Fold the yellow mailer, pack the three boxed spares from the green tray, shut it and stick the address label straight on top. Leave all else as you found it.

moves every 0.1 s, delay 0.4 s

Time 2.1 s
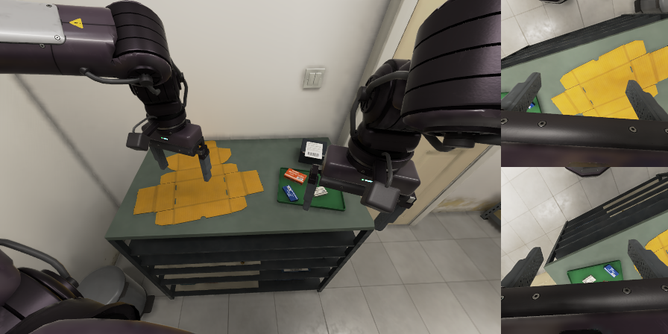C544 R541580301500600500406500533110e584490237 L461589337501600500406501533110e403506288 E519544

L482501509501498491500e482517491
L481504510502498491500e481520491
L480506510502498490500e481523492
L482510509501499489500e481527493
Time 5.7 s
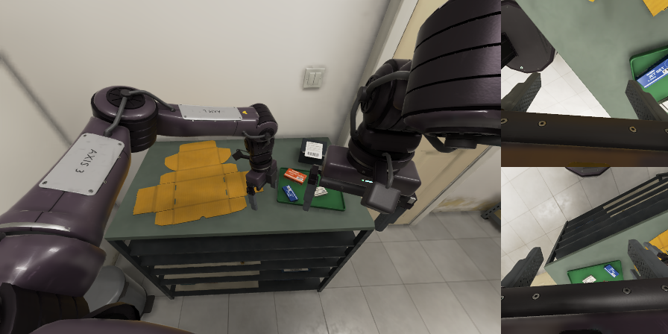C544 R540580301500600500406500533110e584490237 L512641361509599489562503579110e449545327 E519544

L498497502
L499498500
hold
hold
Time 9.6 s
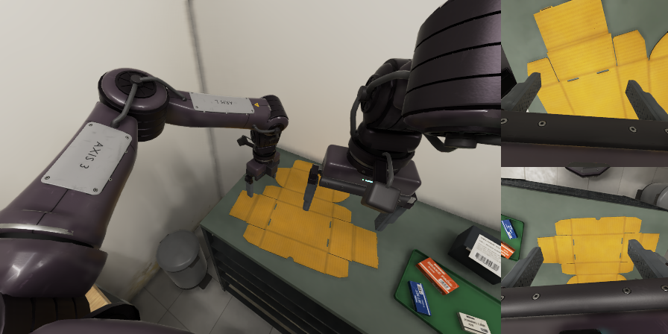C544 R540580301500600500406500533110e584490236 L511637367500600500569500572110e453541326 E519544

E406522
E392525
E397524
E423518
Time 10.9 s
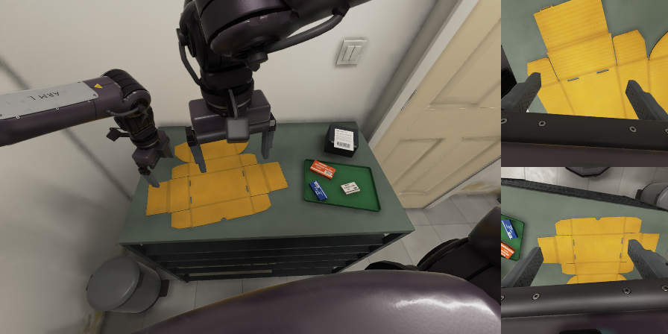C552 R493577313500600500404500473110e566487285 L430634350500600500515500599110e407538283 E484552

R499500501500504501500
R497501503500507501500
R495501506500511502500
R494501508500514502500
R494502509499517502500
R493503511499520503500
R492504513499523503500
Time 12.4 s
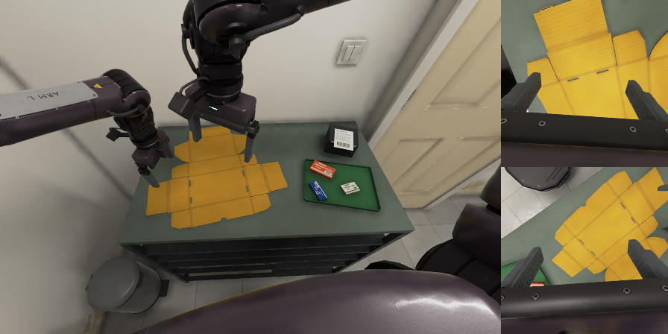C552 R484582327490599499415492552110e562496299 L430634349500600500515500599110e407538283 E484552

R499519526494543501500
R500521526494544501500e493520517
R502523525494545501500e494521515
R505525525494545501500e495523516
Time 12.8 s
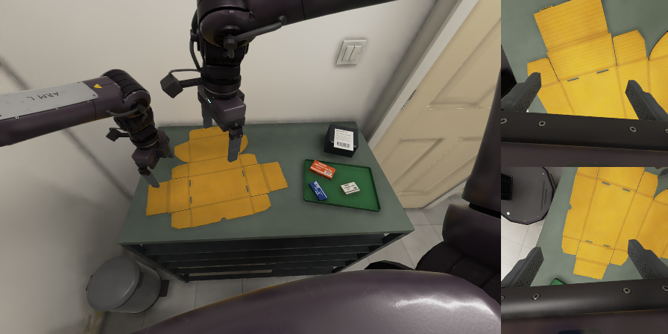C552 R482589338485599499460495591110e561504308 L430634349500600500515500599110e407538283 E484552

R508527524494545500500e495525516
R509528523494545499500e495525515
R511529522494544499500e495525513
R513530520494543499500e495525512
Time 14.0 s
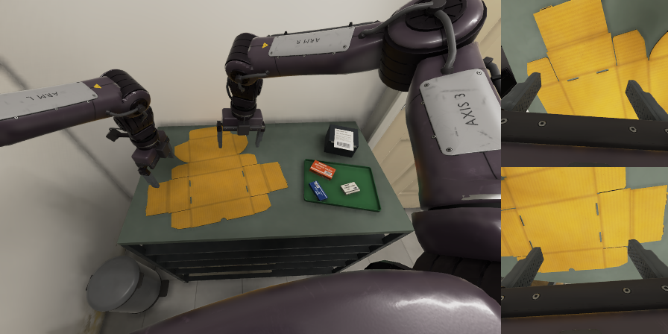C552 R492624367489599501599511507110e558531323 L430634349500600500515500599110e406538283 E484552

R515519503499523497500
R513517502499520498500
R512514501499517498500
R510511500500513498500
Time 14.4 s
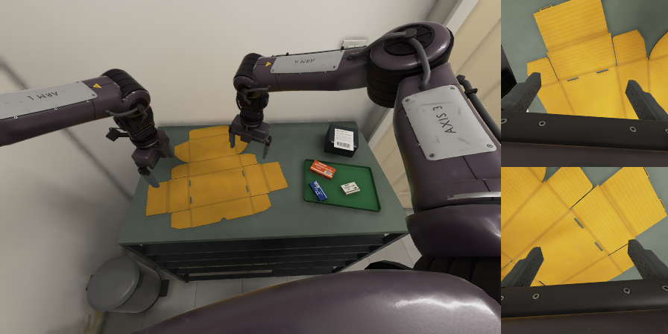C552 R500636371494600501591506459110e558539325 L430634349500600500515500599110e406538283 E484552

R507507499500510498500
R504504499500506499500
R502502499
hold
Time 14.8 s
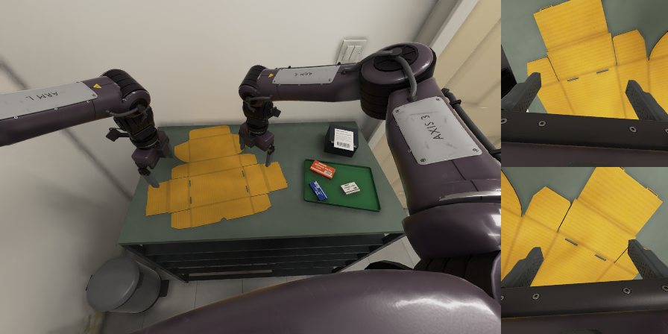C552 R506645373499600500572501431110e558546326 L430634349500600500515500599110e406538283 E484552

hold
hold
hold
R500498498
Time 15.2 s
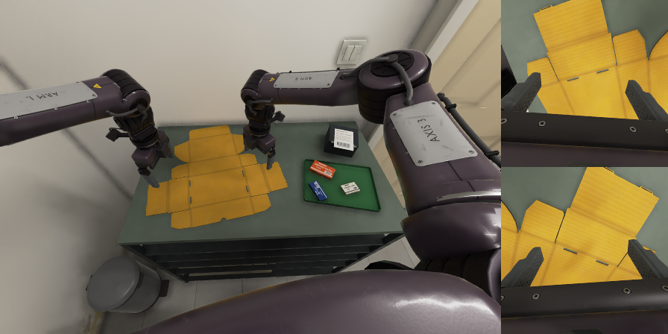C552 R508647373500600500567500425110e559547326 L430634349500600500515500599110e406538283 E484552

R500498497
hold
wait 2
R500508498500501500460 L499516498500500500460
R500518498500501500460 L498534498500500500460
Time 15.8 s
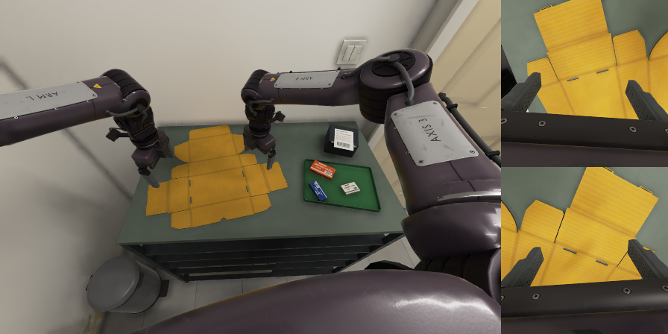C552 R508646373500600500567500426110e559547326 L430634349500600500515500599110e406538283 E484552

R501525499500500499460 L497546499500500500460
R501527500e485514502 L497548500
R500523499 L497543498
R500516499501500500460 L498533498501500500460
R501508498501500500460 L500517498501500500460
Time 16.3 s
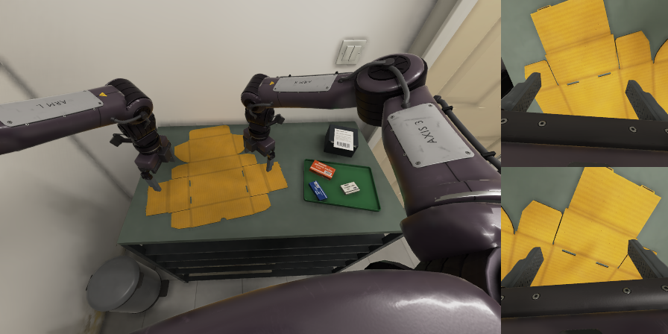C552 R507650373500600500566500425110e558550326 L430641349500600500515500599110e407542284 E484552

R501502498500500500460 L500505498501500500460
R501499498500500500460 L500499499501500500460
R500499498500500500460 L500499498500500500460
hold
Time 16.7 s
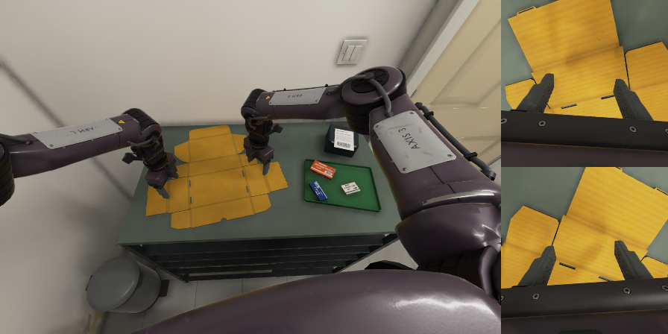C552 R508661373501600500566500425061e555555326 L429661349500600500515500599063e410554286 E484552

hold
hold
hold
hold
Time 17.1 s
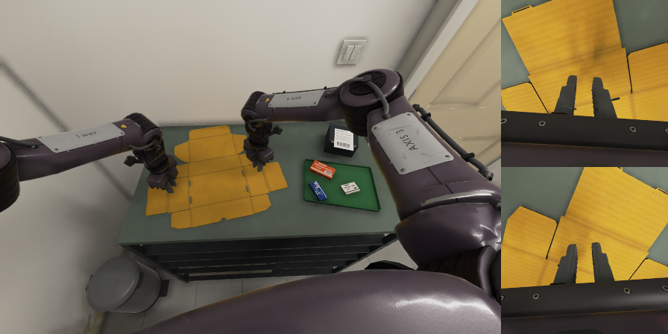C552 R508661373501600500566500425004e554555326 L429662349500600500515500599005e409554286 E484552

R501499499
L499498498
hold
L500499499
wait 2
R501509498 L500509498
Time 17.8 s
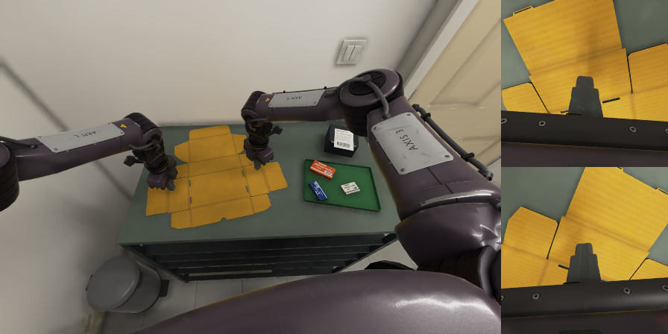C552 R508661373501600500566500425000e554555326 L428661349500600500515500599000e409554286 E484552

R501518499 L500518498
R501520499 L499520499
R500515499 L499515498
R501509494 L502510493
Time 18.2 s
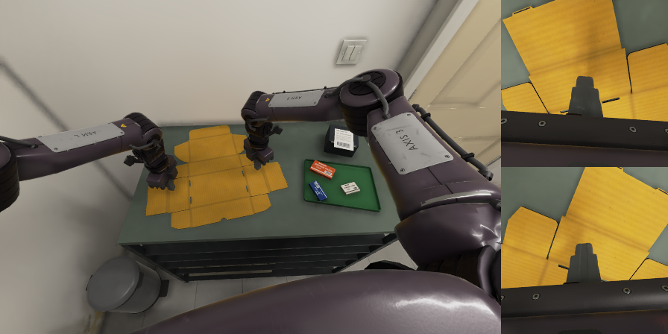C552 R508662373501600500566500425000e554555326 L428662349500600500515500599000e409554286 E484552

R502506489 L503508488
R503506483 L505509479
R504507478499500500500 L507509473e490499494
R505506474 L508509467
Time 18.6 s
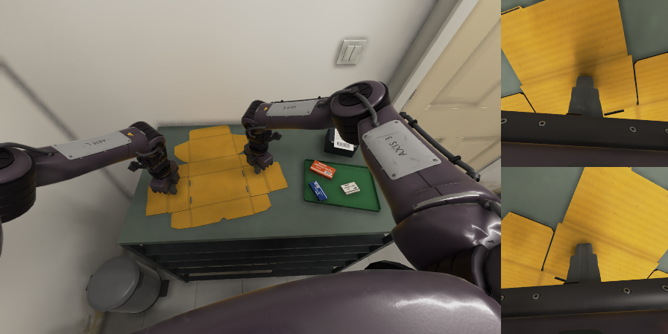C552 R508669373500600501566500425000e552560326 L428669349500600501515499599000e411559287 E484552

R506506471 L508509463
R506506470 L508509461
R506507471 L508509463
R505507473 L507509465
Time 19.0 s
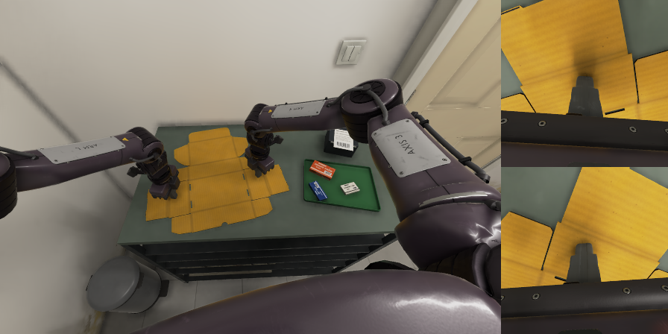C552 R509669368500600501566501425000e556559326 L430669344500600502515498599000e407557285 E484552

R505506474 L507509467
R505505478 L505507473
R504503483 L504505478
R503503489 L503504486
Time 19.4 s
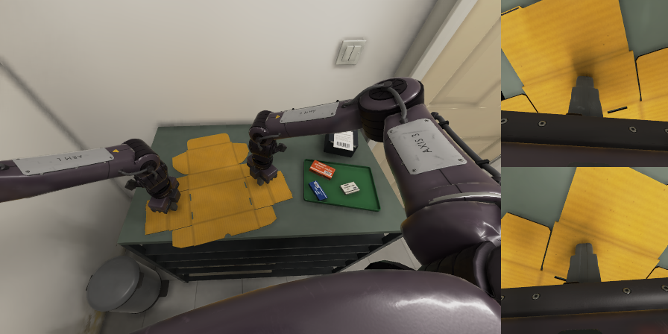C552 R511669358500600502566501425000e565558326 L433669330500600502515498599000e398556279 E484552

L501504491
hold
L500504495
R502501497 L500502496
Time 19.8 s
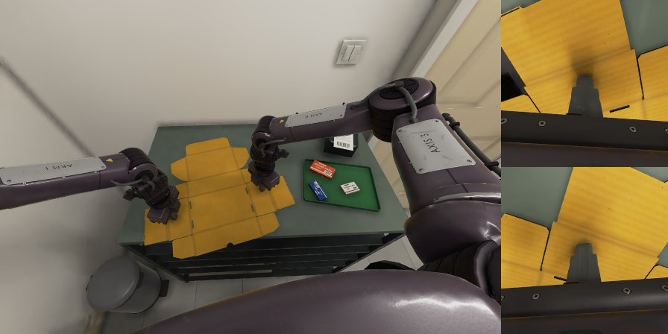C552 R512669352500600501566501425000e568558325 L434669324500600502515498599000e395555277 E484552

R502492500e497494501 L496493500e502494504
R503483506e498489501 L491484508
R504486523e492493502 L482486524
R506497536 L473496536
R506502540 L471502539
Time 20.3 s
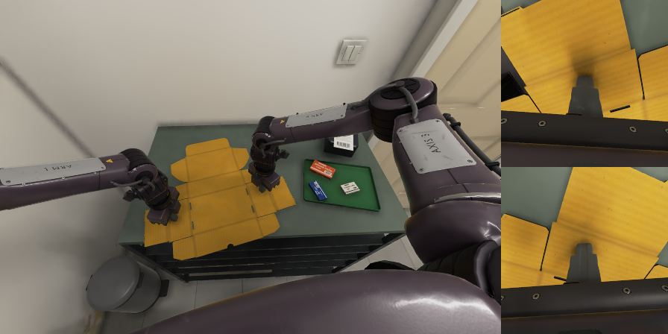C552 R513668352500600500566500425000e568556325 L434668323500600500515500599000e395554276 E484552

R505503535 L474503535
R503507519 L485507519
R501510504 L496510505
R500509497 L502509498
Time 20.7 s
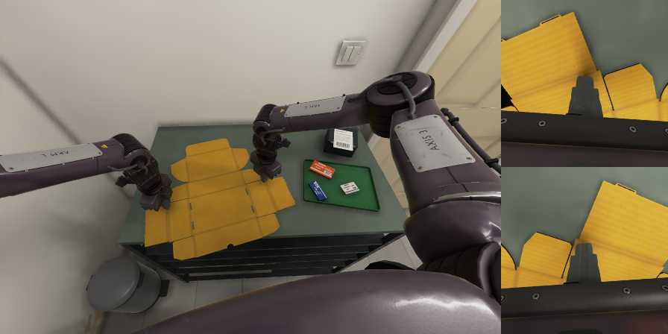C552 R514665364500600500566500425000e566555326 L425665335500600500515500599000e397553279 E484552

R499506497 L503506498
R494503497 L506503500
R491501497 L509501502
R493498497 L507498501
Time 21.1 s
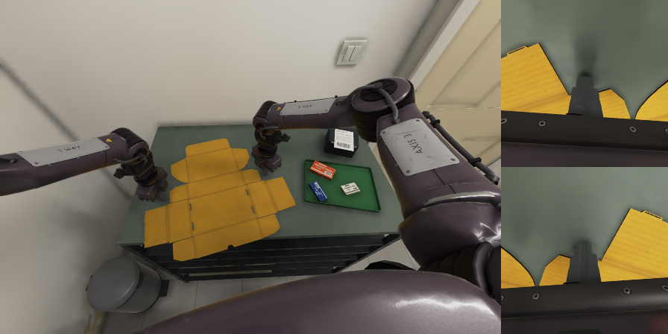C552 R515669370500600500566500425000e560559326 L420669342500600500515500599000e403557282 E484552

R496494498 L504494500
R497487498 L504487500
R495480496 L506481500
R490476495 L510477501
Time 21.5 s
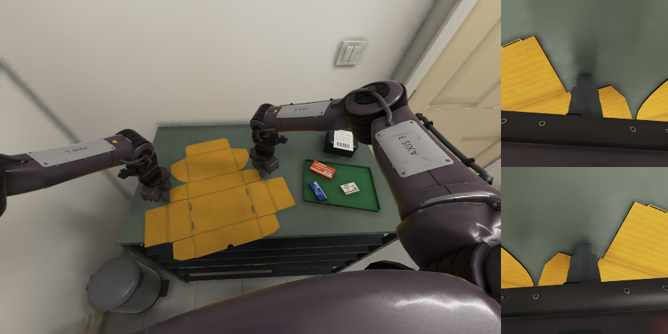C552 R513670370501600500566500425000e558560326 L422670343500600500515500599000e404558283 E484552

R485477493 L516476503
R477482492498500506500 L524481505502500495500
R470489490497500510500 L531489508503500490500
R464499488496499512500e495505500 L536500509503501487500e504507502
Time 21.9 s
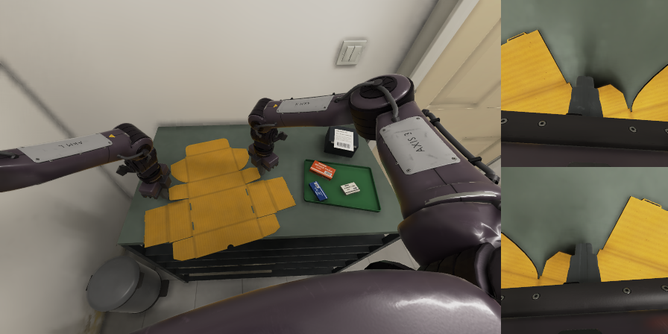C552 R511663369501600500566500425000e560556326 L424663343499600500515500599000e403554282 E484552

R466507489496499511500 L533507510503500489500e506511504
R469511490498500507500 L531511509502500493500e513513508
R473516490500500502500 L528516507501500498500
R481520492502500497500 L521520503499500503500
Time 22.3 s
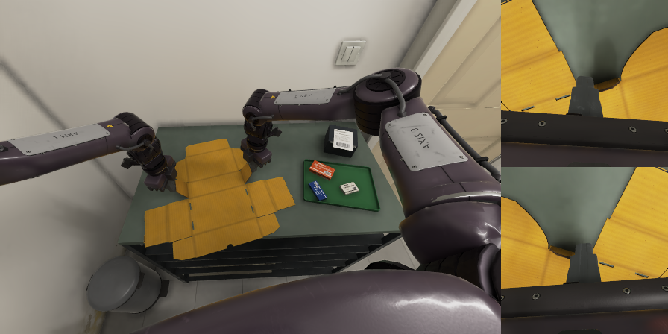C552 R500658366490599497566504425000e559555327 L435658347511599503515495599000e403553283 E484552

R489521495502500493500 L513520501498500507500
R495513497502500494500 L506513500499500506500
R499503499 L501503499
R503491500499500504500 L496491498501500497500
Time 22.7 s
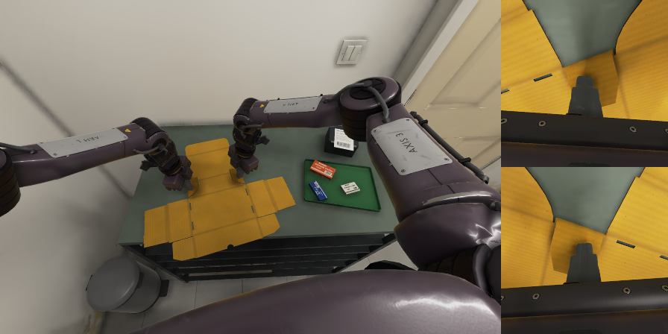C552 R488664363486599496566506425000e552560326 L447664350515599504514494599000e411558287 E484552

R509480501498500507500 L491480496502500493500
R523472505500500501500 L478472491500500499500
R535472504502500493500 L468472484498500507500
R543482494503500490500 L467483472497500511500
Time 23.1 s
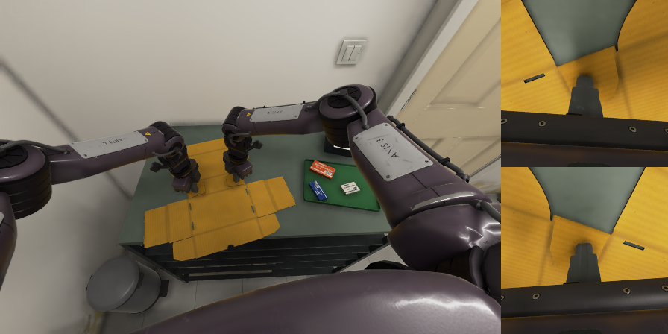C552 R487666362489599496566505425000e548561326 L448666350511599503515495599000e413559288 E484552

R546495481503500490500e523487498 L471495460497500510500e481486487
R541503468502500493500e530492496 L483503451498500506500e477491483
R534506458e535497494 L494507446
R531508453 L499508444
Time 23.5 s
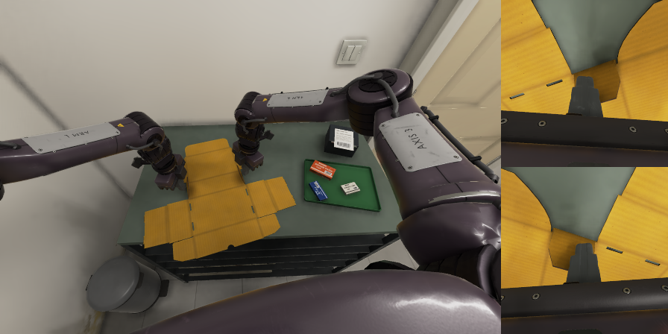C552 R498656364493600498566503425000e557555326 L438656345507600503515496599000e406553284 E484552

R530508454 L500508445
R529509454 L501510445
R527510454 L502511446e479515474
R521512457e519506490 L505512452
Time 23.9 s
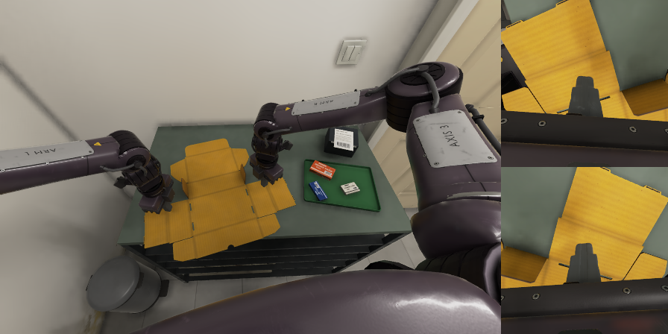C552 R517659347500600501566500425000e576551323 L432659321500600500515500599000e392549273 E484552

R514513463e513505495 L507513462
R507508479 L505509479
R503503493
hold
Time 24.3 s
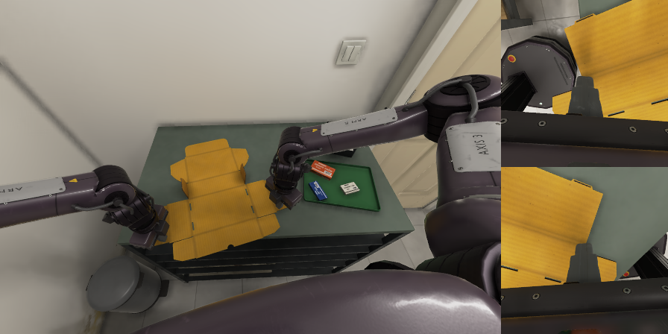C552 R527663330500600501566500425000e587553319 L432663301500600500515500599000e384552264 E484552

R500500500 L500499500
hold
hold
R500505498 L501505497
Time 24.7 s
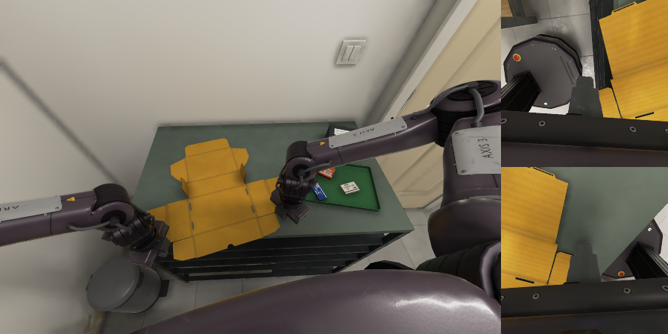C552 R530666322500600500566500425000e590554317 L434666294500600500515500599000e382555261 E484552

R499510498 L502510496500499500500
R499509498 L502510497
R498505499 L503506499
R495502497 L506502501
